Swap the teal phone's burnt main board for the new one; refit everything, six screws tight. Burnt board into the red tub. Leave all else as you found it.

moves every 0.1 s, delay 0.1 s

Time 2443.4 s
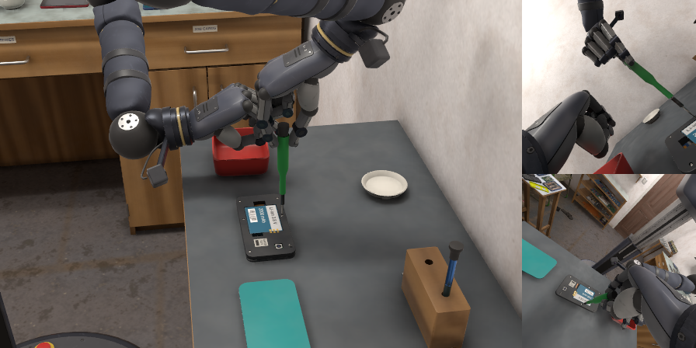C534 R511618448499600507400499499001t515537624i516562625m507545563r490543556l478542551e482543402 L511632476585549519449586506000t521456581i517452624m506456574r490460566l477462560e440596539

R500503498500532500500
R499503498501532500500
R499503498501531500500e488503471
R499503498500526500500
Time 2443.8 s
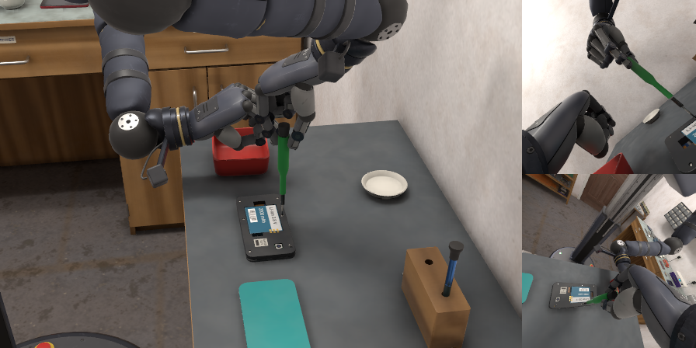C534 R511618447503600507413500549001t515537624i516562625m507545563r490543556l478542551e477545388 L511632476585549519449586506000t521456581i517452624m506456574r490460566l477462560e440595540

R499503499500519500500
R500503500500510500500
R500503500500504500500
hold
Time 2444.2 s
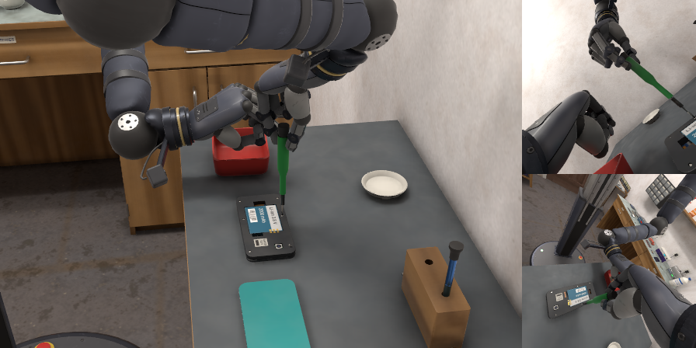C534 R511618447505600506423500563001t515537624i516562625m507545563r490543556l478542551e474545384 L510632476585549519449586506000t521456581i517452624m506456574r490460566l477462560e440595539

R500503499
R500503499500501500500t504519493
R500503498500506500500
R500503498500513500500
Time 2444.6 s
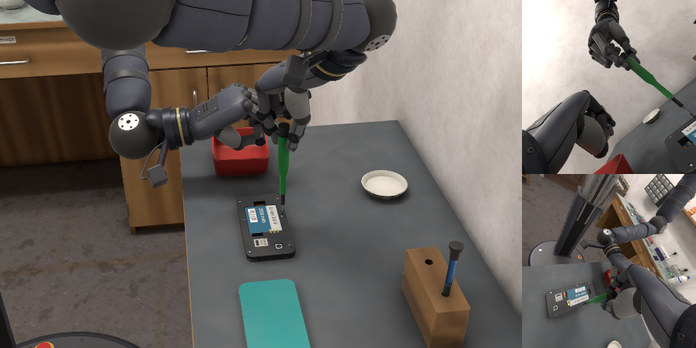C534 R511618447505600506424500565001t515537624i516562625m507545563r490543556l478542551e474545383 L511632476585549519449586506000t521456581i517452624m506456574r490460566l477462560e440595539

R499503499500522500500
R499503498500529501500e486499476
R498503498500532501500
R498503498500532500500
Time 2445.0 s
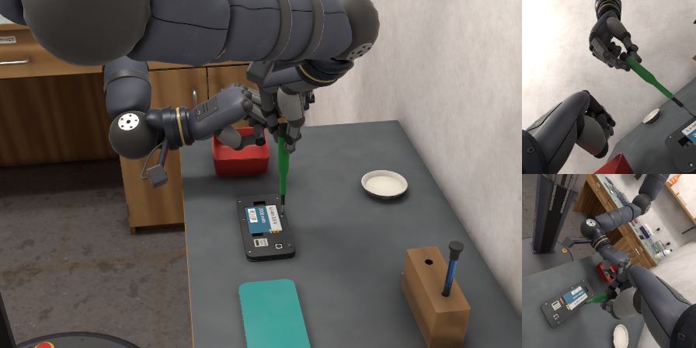C534 R511618446506600504450499587001t516537624i516562625m507545563r490543556l478542551e470545376 L511632476585549519449586506000t521456581i517452624m506456574r490460566l477462560e440595539

R498503499500532500500
R499503500500531500500e488495482
R499503500500526500500
R499503500500519500500
